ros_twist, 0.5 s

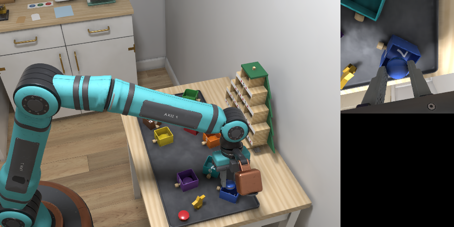R 805 -173 74, 1 -19 -98, 100 7 -1, 34. Camera 487 -849 1050, 13 72 -68, 98 -18 -1

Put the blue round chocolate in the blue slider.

twist: {linear: {x: 0.002, y: -0.001, z: -0.006}, angular: {x: 0.00, y: 0.00, z: 0.00}}
gripper: {position: 0.031}
